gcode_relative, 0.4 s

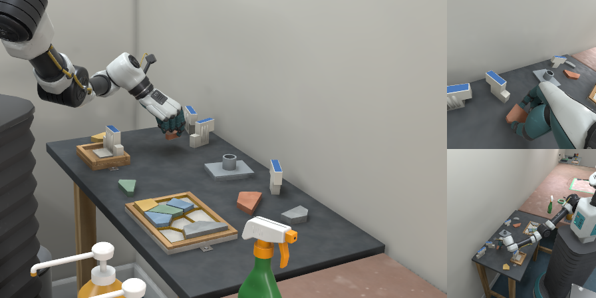R 632 -244 57, 34 -4 -94, -11 -99 0, 17, tips 15 23 125, 15 66 126, 6 44 67, -10 41 59, -22 40 54. Camera -1172 -1013 764, 88 30 -36, 34 -94 4

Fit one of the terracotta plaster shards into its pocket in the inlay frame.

G91 G1 X-19.9 Y-7.2 Z12.7 A0.1 B0.1 C9.4 S2.4
M100 (thumb) 0.0 1.0 -0.3
M100 (middle) 0.1 1.0 -1.2
M100 (ring) 0.1 0.1 -1.1
M100 (little) -0.6 0.5 -1.3
